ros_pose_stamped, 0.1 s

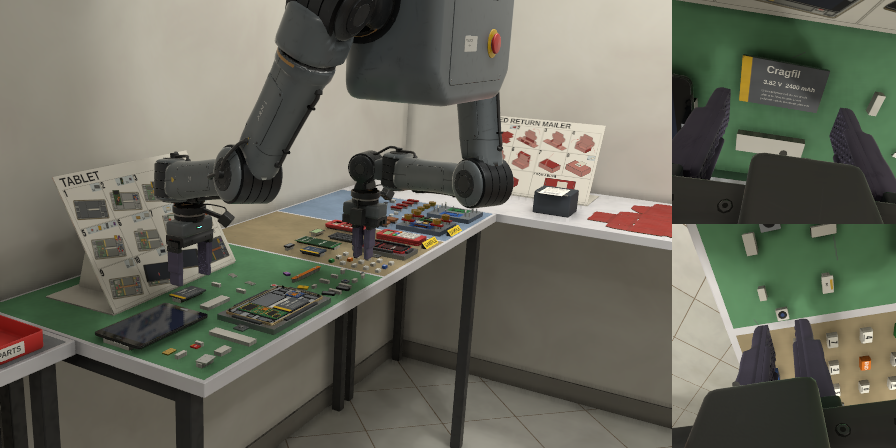R 292 -327 55, 0 0 -100, 100 3 0, 18. L 505 39 54, -1 0 -100, 3 -100 0, 79. Base. Camera -557 1192 583, 50 -83 -26, -85 -53 3
right_pose: {position: {x: 0.2917, y: -0.3274, z: 0.0547}, orientation: {x: -0.695, y: -0.719, z: 0.002, w: 0.001}}
right_gripper: {position: 0.0181}
left_pose: {position: {x: 0.5054, y: 0.0388, z: 0.0538}, orientation: {x: 1.000, y: 0.013, z: -0.005, w: 0.001}}
left_gripper: {position: 0.0790}
base: {forward: 0.0000, left: 0.0000, turn_left: 0.000}

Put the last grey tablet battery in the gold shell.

right_pose: {position: {x: 0.2910, y: -0.3276, z: 0.0546}, orientation: {x: -0.695, y: -0.719, z: 0.002, w: 0.001}}
left_pose: {position: {x: 0.5141, y: 0.0418, z: 0.0538}, orientation: {x: 1.000, y: 0.013, z: -0.004, w: 0.001}}
base: {forward: -0.0001, left: -0.0002, turn_left: 0.000}
